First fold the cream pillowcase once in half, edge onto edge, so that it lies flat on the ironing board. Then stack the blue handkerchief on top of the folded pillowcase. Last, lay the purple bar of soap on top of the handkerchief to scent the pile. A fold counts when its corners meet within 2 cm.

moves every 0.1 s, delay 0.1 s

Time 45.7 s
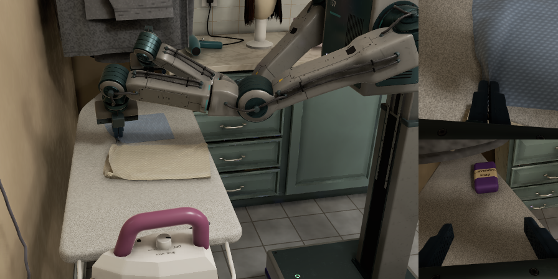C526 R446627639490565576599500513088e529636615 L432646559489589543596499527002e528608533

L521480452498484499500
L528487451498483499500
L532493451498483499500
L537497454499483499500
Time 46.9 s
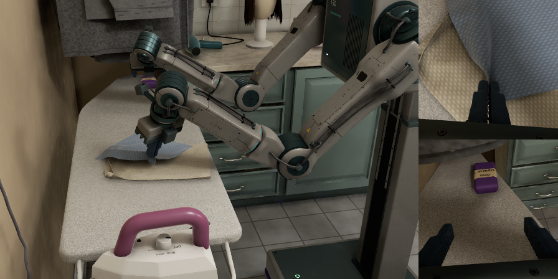C526 R447627639490564576599500513088e529636615 L461642518471591530572500569002e551641516

L509517454
L503515461
L500512470500499500500
L499507481
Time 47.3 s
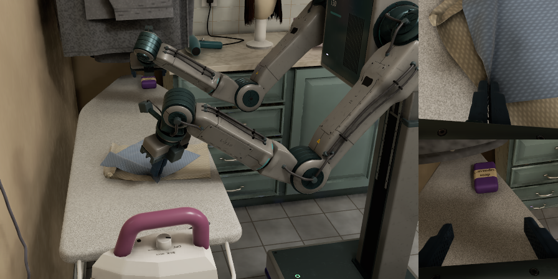C526 R447627639490564576599500513088e529636615 L464648504470591529569500572002e557644504

hold
hold
hold
hold
hold
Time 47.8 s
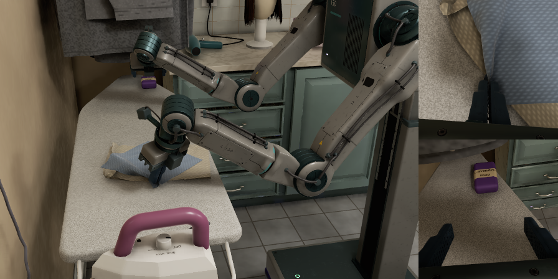C526 R447627639490564576599500513088e529636615 L464649500470591529569500573002e558644500

hold
L500499501
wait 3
R500502504501500500500 L501499501500500500540
R500505508502500501500 L501498501500500500540
R499509512503499501500 L501498501500500500540
R499512515504499501500 L501498501500500500535
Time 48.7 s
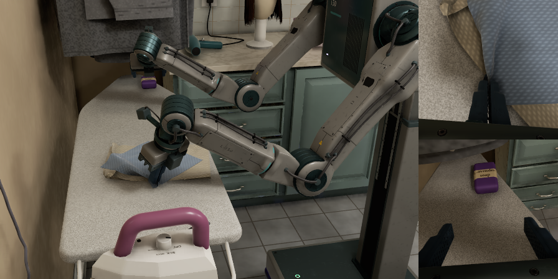C526 R446627640490564576599500513088e529636615 L463649500470591529569500573009e558644501

R498513517505499501500
R498514518505499501500 L501496500
R498513518505499501500 L502490499
R498514518505499501500 L505482496500499501506
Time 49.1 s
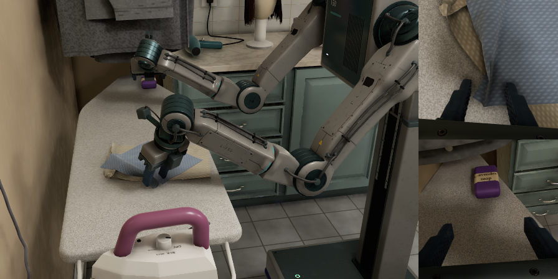C526 R446632645489560579599500514088e531639618 L463649501470591529569500573042e558643501

R499514518 L513474491501498502500
R499513518504500501500 L523470484502496503505
R498511519503500501500 L533471478503494505500
R498510519 L540475474505493506505
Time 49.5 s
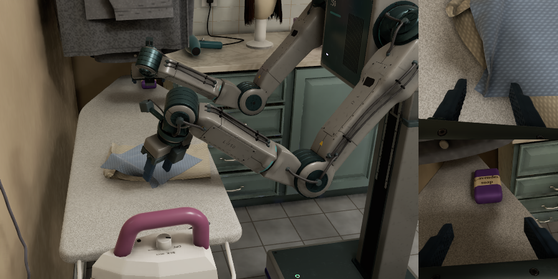C526 R445636650488556582599500515088e533642622 L466643498468590529567500574053e558643497

R498509520502499500500 L544479472506492507500
R498507521 L543481472506492507500
R498507519 L538484477505493506500
R498505517500500500500 L530487483504495504500
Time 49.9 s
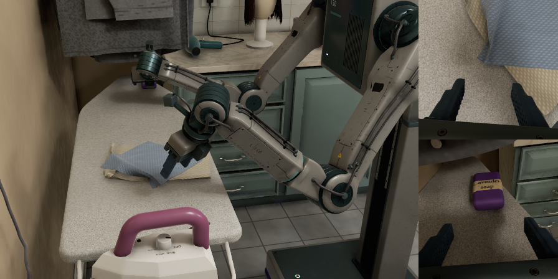C526 R444640656487554583599500515088e534644626 L478636490459586531561501579058e570646483

R499504512 L520492490503497503500
L511495495502498501503
hold
L502498500500500500500
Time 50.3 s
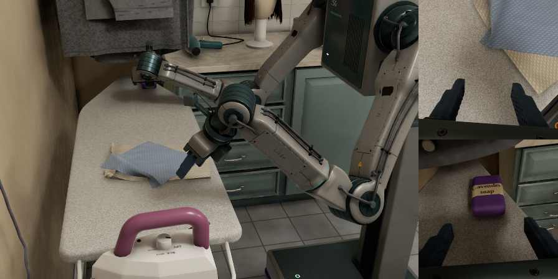C526 R443641660487554583599500515088e533644630 L486633485454583531557500582058e580646473

hold
hold
hold
hold
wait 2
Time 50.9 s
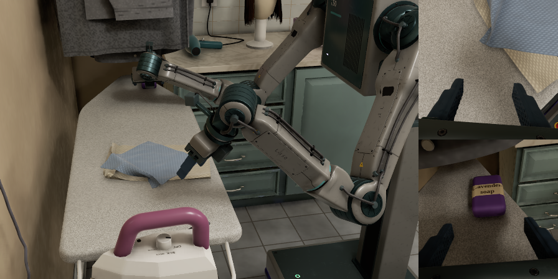C526 R443641660487554583599500515088e534644630 L486633485454583532557500582061e580646472

R502498502
hold
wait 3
R500502508
R498505517
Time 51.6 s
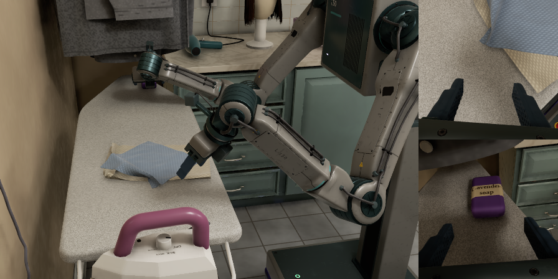C526 R443641661487554583599500515088e534644630 L486633485454583532557500582061e580646473

R496510530500501500500
R495514539
R495513542
R496510539
